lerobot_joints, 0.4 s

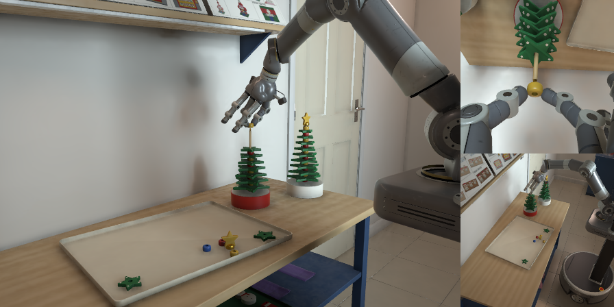R joints -31 33 -46 88 28 53 -141, 769 4 319, 47 6 -88, -14 99 0, 18, tips 0 -26 176, 30 103 172, 0 16 178, -30 102 173. Torso joints 732. Base. Camera -318 916 482, 78 -59 -20, -60 -80 -1
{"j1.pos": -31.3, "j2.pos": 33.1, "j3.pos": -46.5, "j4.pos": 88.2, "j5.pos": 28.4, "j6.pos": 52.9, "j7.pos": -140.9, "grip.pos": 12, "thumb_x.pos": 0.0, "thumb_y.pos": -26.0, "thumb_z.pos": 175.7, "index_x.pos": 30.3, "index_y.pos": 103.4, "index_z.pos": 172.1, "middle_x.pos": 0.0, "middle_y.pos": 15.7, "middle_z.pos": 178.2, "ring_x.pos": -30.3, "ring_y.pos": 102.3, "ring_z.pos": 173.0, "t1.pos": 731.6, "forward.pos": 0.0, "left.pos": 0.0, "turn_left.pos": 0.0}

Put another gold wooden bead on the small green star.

{"j1.pos": -30.7, "j2.pos": 33.7, "j3.pos": -45.3, "j4.pos": 89.2, "j5.pos": 29.9, "j6.pos": 50.8, "j7.pos": -141.3, "grip.pos": 2, "thumb_x.pos": 0.0, "thumb_y.pos": -21.0, "thumb_z.pos": 173.8, "index_x.pos": 30.3, "index_y.pos": 103.6, "index_z.pos": 172.0, "middle_x.pos": 0.0, "middle_y.pos": 9.4, "middle_z.pos": 176.1, "ring_x.pos": -30.3, "ring_y.pos": 102.4, "ring_z.pos": 172.9, "t1.pos": 731.6, "forward.pos": 0.1, "left.pos": 0.0, "turn_left.pos": 0.0}
